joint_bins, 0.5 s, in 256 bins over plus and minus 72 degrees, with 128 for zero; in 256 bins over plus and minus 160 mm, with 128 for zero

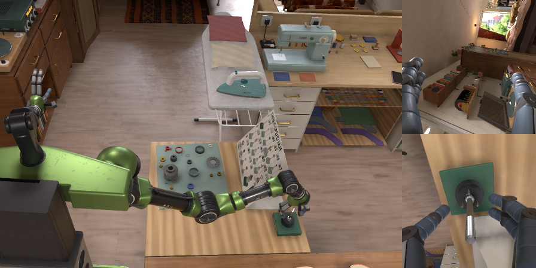R joints 75 48 61 -9 -71 -167, 252 -910 851, -1 0 -100, -4 100 0, 58, tips 0 -38 146, 12 37 147, -12 37 147. L joints 0 18 138 0 -87 0, 642 220 1176, 95 0 32, 32 0 -95, 126, tips 0 75 145, 12 -74 147, -12 -74 147. Torso joints 476. Base. Camera -622 -440 2203, 70 -3 -71, 3 -100 7

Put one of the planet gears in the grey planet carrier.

127 132 143 128 109 126 68 128 138 128 128 118 128 128 118 128 128 128 128 128 128 128 255 128 128 128 128 128 128 128 128 128 128 128 128 128
